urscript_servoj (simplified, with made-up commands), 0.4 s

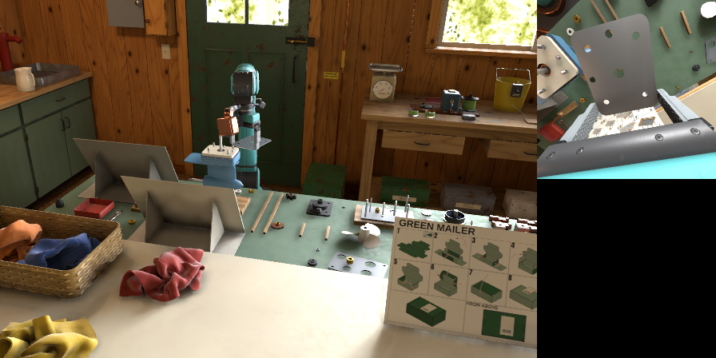R joints -14 12 71 1 98 36, 743 177 354, -1 1 -100, 37 93 1, 102. Base. Camera 2351 628 967, -89 -20 -41, -22 97 2
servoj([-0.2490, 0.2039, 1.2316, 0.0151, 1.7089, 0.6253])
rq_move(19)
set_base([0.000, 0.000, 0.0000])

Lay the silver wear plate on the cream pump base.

servoj([-0.1876, 0.1542, 1.2115, 0.0128, 1.7880, 0.8961])
rq_move(40)
set_base([0.000, 0.000, 0.0001])
